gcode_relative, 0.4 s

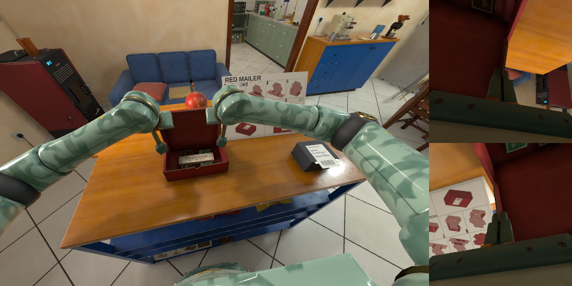R 565 -99 191, 67 -2 -74, 4 100 1, 2. L 561 122 192, 66 5 -75, -8 100 -1, 2. Base. Head -9 47. Camera 138 -11 532, 68 -10 -73, -15 -99 0

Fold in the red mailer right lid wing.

T1 G91 G1 X-31.1 Y-0.2 Z-22.6 A0.5 B-17.7 C-1.0 S0.0
T2 G91 G1 X-30.9 Y-0.3 Z-22.9 A0.4 B-17.4 C0.9 S0.0
